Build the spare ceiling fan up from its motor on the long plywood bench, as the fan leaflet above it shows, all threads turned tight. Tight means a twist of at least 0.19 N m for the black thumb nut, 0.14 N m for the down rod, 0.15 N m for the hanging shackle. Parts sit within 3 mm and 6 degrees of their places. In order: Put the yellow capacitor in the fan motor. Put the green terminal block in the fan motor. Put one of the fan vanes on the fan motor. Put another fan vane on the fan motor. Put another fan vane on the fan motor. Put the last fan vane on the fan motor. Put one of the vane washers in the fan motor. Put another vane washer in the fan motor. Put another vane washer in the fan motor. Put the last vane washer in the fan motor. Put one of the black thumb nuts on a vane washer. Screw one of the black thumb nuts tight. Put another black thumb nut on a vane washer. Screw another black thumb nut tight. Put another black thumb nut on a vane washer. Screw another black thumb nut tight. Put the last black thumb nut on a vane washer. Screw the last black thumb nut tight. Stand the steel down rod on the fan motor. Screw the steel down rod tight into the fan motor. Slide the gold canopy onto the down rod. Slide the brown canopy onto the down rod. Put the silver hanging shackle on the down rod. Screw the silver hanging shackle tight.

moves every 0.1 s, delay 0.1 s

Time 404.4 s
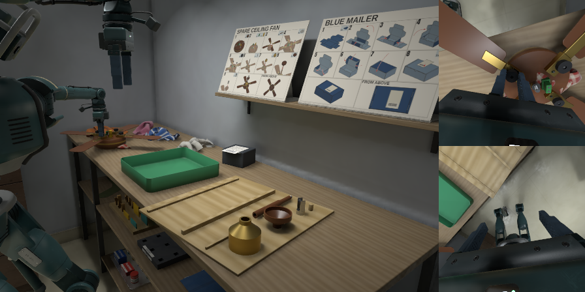C515 R442517446500600501510501401110e397474387 L342599658500600500508500600025e312536590

L501500500501561500500
L501500500501561500500
L501500500501561500500
L500500500501562500500
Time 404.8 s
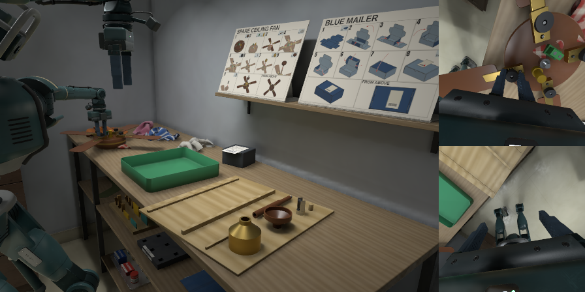C515 R442517446500600501510501401110e397474387 L342599658500600500583500556025e312536590

L500500500501562500500e498503500
L500500500500557500500
L500500500500536500500
hold
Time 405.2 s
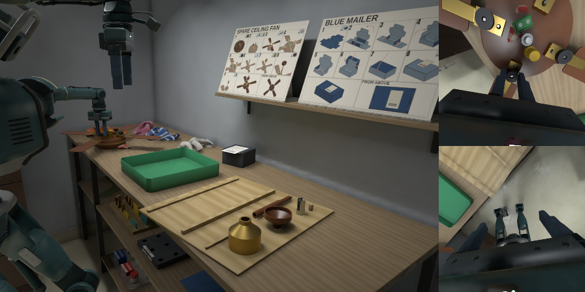C515 R442517446500600501510501401110e397474387 L342599658500600500599500487025e312537590

L500499500500502499500
hold
hold
L500500500500500500510
L500500500500500500508
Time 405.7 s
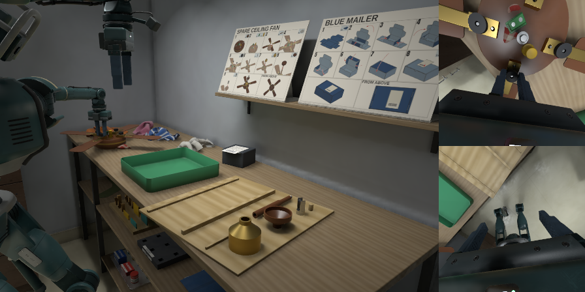C515 R442517446500600501510501401110e397474387 L342599658500600500598500482025e311537590

hold
hold
L500500500500496500500
L500500500500475500500
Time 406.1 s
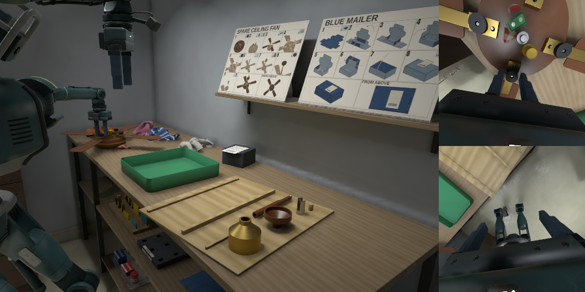C515 R442517446500600501510501401110e397474387 L342599658500600500598500483033e312537590

L500500500500453500500
L500500500500442500500
L500500500500439499500
Re500499500 L500500500500439499500e500502500
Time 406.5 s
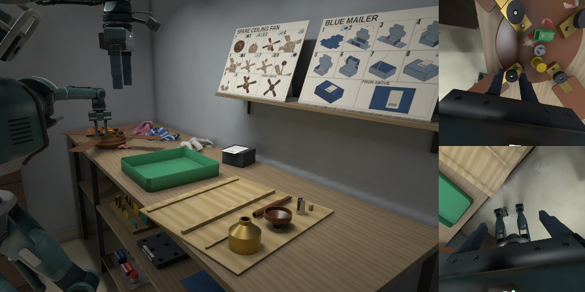C515 R442517446500600501510501401110e397474387 L342599658500600500588500548033e312536590

L500499500499439500500
L501500500499439500500
L500500500499439500500
L500500500500439500500
